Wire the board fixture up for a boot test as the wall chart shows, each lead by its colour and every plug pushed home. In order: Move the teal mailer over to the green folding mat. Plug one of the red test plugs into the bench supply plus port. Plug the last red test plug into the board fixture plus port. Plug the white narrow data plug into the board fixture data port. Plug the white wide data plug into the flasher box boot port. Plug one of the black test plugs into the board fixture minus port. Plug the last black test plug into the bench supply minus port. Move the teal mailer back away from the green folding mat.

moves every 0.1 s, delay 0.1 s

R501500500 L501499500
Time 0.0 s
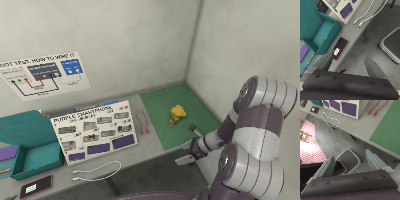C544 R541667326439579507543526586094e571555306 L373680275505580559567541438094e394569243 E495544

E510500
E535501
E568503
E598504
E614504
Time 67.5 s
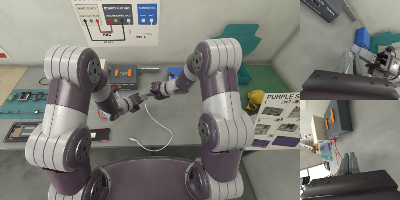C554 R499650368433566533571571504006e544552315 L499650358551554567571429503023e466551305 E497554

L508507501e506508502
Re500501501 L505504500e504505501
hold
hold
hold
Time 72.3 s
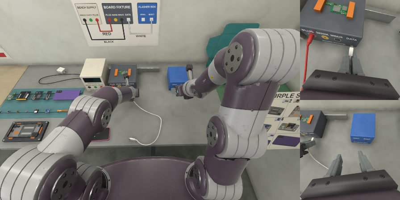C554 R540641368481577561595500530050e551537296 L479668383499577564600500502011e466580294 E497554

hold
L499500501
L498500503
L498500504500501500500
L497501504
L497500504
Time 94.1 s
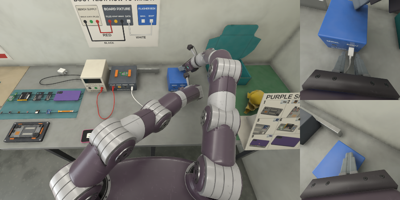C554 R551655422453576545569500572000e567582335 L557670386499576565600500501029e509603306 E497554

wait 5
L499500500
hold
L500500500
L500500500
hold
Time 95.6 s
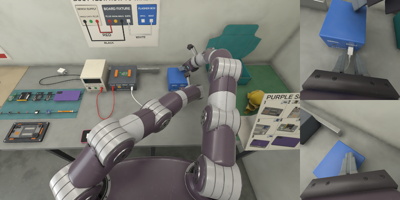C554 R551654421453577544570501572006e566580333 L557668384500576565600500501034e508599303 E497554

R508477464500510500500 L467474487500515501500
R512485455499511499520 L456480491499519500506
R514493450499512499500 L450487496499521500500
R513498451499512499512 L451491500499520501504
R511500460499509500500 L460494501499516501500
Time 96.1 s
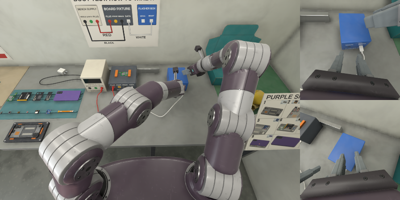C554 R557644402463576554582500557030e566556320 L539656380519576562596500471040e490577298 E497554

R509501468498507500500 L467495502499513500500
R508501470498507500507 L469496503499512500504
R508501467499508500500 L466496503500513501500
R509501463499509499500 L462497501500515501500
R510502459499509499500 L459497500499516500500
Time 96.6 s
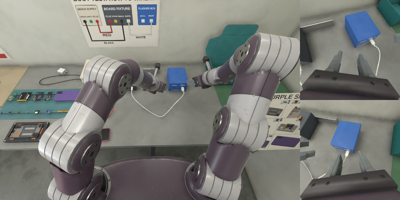C554 R563645383472576558591500543049e566546308 L520653382535576555584501446048e479558307 E497554

R511503455499510500500 L454496502499518499500
R512503454499511500500 L449496504500521500500
R509503463499509500500 L446497504500521500505
R506503475499506500500 L449498504499520500500
R503501488 L460498504499516501497
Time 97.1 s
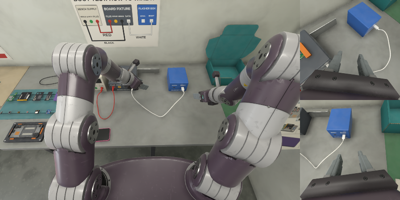C554 R570646362484577562597500525049e567540297 L494651384552576538559500419053e460556315 E497554

R501500497500501500500 L473498503500510501500
L487499502500504500500
L497499500500501500500
hold
hold
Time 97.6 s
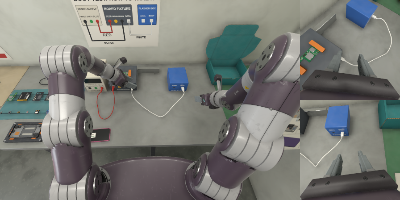C554 R571647359486577562598500522049e567540295 L482651385558577528544500410050e451559318 E497554

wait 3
L499499499
hold
R501499499 L500499499
hold
hold
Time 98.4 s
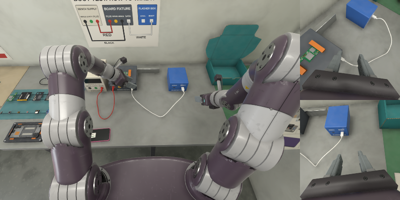C554 R571647359486577562597500522049e567540295 L482651385557577528544500410050e451559318 E497554

hold
R499497499 L500497498
R499492499e499494500 L500491498e500493500
R500485499e500486501 L499484499e500486501
R500479499e499481500 L499479499e500481500
R500475499e498479497 L500476499e500480499
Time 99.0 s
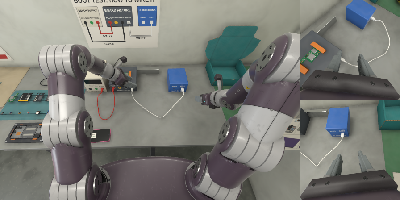C554 R571646359486577562598500522049e567540295 L482650385557577528545500410050e451558318 E497554

R500477499e498480498 L500477499e500480499
R500480499e500481500 L500480499e500482500
R499482499e500482501 L500482499e500483501
R499482499e500482501 L500481499e500483501
R500480499e500482500 L499480499e500482500
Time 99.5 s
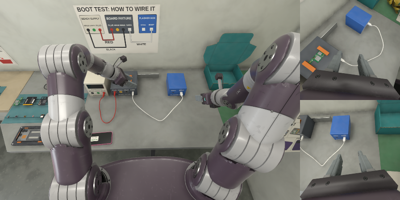C554 R571645359486577562598500522049e567539294 L482649385557577528545500410050e452558317 E497554

R500482499e500482501 L499482499e500483501
R500481499e500482501 L500482499e500483501
R500480499e500482500 L500481499e500482501
R500481499e500482501 L499481499e500482501
R499482499e500482502 L499482499e500483501
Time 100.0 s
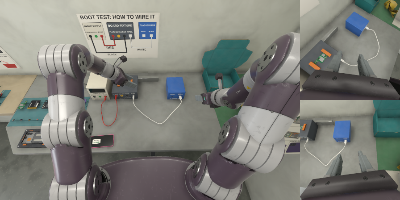C554 R571645359486577562598500522049e567539294 L482649385557577528545500410050e452558317 E497554

R499486499e502485505 L500486499e500485502
R500492499e502491506 L500492499e500491503
hold
hold
hold
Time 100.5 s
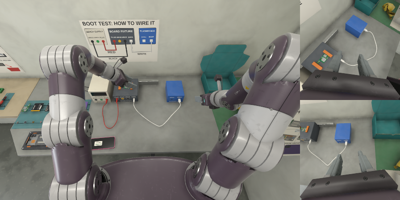C554 R571647359486577562598500522049e567540295 L482651385557577528544500410050e451559318 E497554

hold
hold
B501504500
B503513500
B505525500
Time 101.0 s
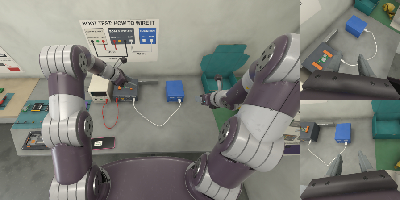C554 R571647359486577562598500522049e567540295 L482650385557577528545500410050e451559318 E497554

B507537501
B509546501
B510553501
B511558501
B511561501
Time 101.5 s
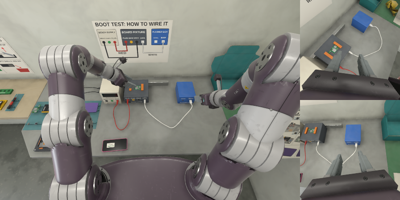C554 R571646359486577562597500522049e567540295 L482651385557577528545500410050e451559318 E497554

B512562501
B511559501
B510555501
B509549501
B508539500
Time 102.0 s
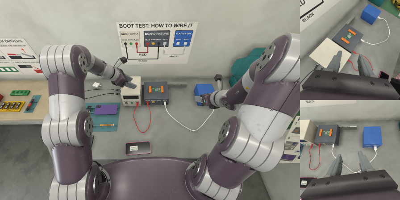C554 R572646359486577562598500522049e568540295 L482650385558577528544500410050e452559318 E497554

B506529500
B503517500
B503507500
B509509500
B519519500
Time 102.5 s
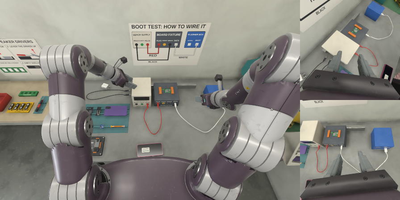C554 R572646359486577562598500522049e569540295 L483650385558577528544500410050e453558318 E497554

B529528501
B533532501
B529530500
B520521500
B509509500
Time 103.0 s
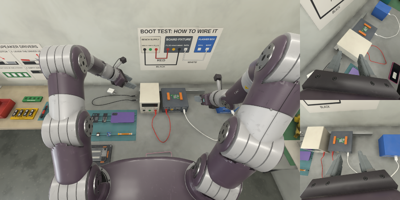C554 R572647358486577562597499522049e569540293 L483651384558577528545499411050e453559316 E497554

hold
hold
hold
hold
hold
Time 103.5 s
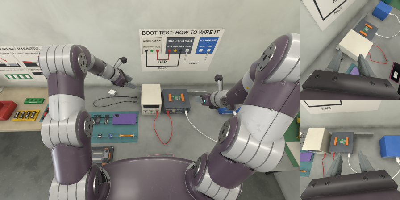C554 R571646359486577562598500522049e566540296 L482650385557577529544500410050e450558319 E497554

hold
hold
hold
hold
L498508501500501500500
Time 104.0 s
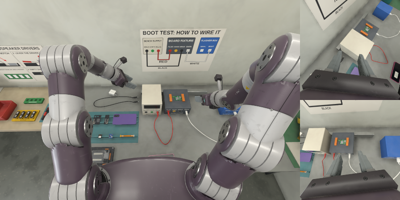C554 R571646359486577562598500522049e567540295 L482650385557577528545500410050e451558318 E497554

L497518503
L496530505500502500500
L495541506500504501500
L495547507500504501500
L495548508500504501500
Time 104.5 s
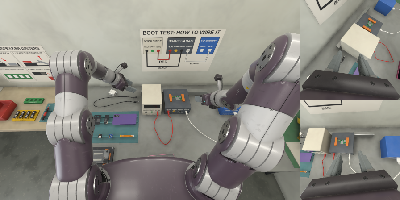C554 R571646359486577562598500522049e567540295 L481663387558577525541500409050e450569325 E497554

L496548507500504501500
L498548506501503501500
L501548505501503501500
L503545504501503501500
L504535503501503501500
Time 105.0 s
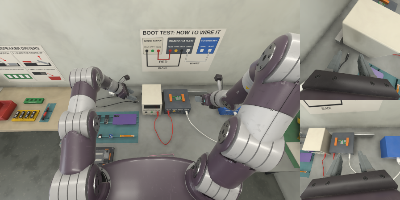C554 R571646359486577562598500522049e567540295 L480690391559578520533499406050e449593334 E497554

L504522502
L502510500
L500502499500500500500
hold
hold
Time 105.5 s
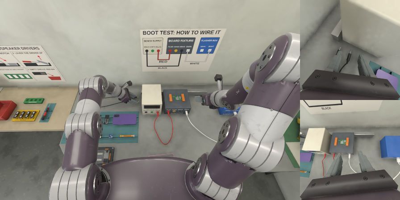C554 R571646359486577562598500522049e567540295 L481702392559579519530500405050e450605336 E497554

L500499500501500500473
L500501500
L500503500500499500500
L500505501
L500505501
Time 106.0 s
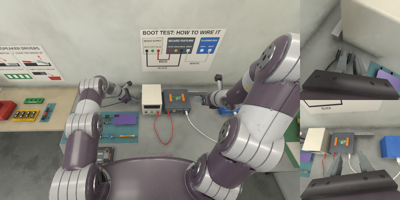C554 R571646359486577562598500522049e567540295 L481703393558579519531500405023e450606336 E497554

L500504499
L499504499
L499505499
L500504499
L500503499
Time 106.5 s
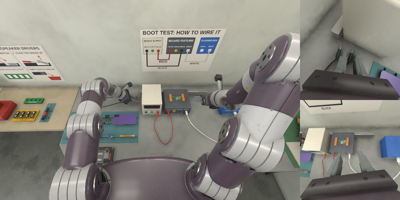C554 R571646359486577562598500522049e567540295 L481706393558579519531500405023e450609336 E497554

L500502499
L500499499
hold
hold
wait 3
L499499499500500500477
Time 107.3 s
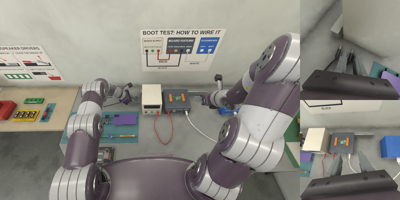C554 R571646359486577562598500522049e567540295 L481707393558579519531500405023e450610336 E497554

L499499499501500500500
hold
L500499499
hold
hold
R507506497500501500500 L500493499500499500500
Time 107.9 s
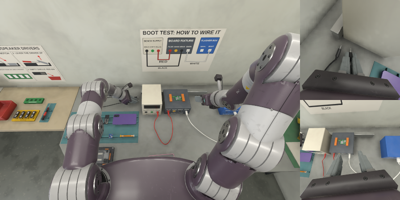C554 R571646359486577562598500522049e567540295 L481707393558579520531501405010e450610336 E497554

R517514495500503500500 L500484499500498500500
R529522492500506500500 L499470500501495502500
R537530489501507500500 L499457501502492503500
R541534488501508500500 L499449501502490504500
R540532489500508500500 L501447500502488504500
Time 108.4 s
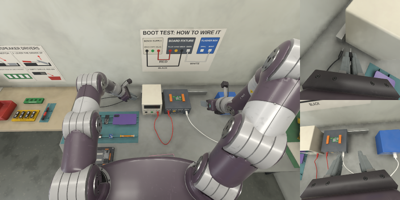C554 R583656356490577563599500515049e578547300 L481695394555580526539504408010e451595334 E497554

R532525491500506499500 L505445498501487504500
R521517493500505499500 L510448495500486503500
R510508496 L518452491499485502500
L525457487499484501500
L532464484498483500500
